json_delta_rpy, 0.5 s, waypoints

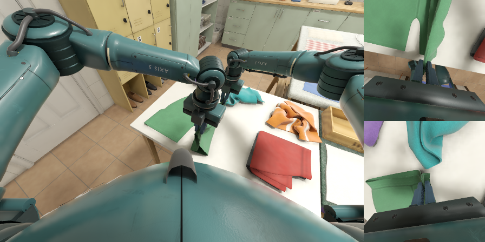R 595 -209 880, 0 1 -100, -53 -85 -1, 6. L 365 -64 958, -1 0 -100, -54 -84 0, 9. Base. Head 0 52. Camera 103 -2 1332, 62 0 -78, 0 -100 0

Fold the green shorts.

{"right": {"position": {"x": 1.1, "y": 1.4, "z": -0.5}, "rotation": {"roll": -0.2, "pitch": 0.0, "yaw": 0.1}, "grip": 0.04}, "left": {"position": {"x": 1.0, "y": 1.7, "z": -0.4}, "rotation": {"roll": -0.1, "pitch": 0.1, "yaw": 0.0}, "grip": 0.04}, "base": {"forward": 40.7, "left": 62.2, "turn_left": -0.1}}
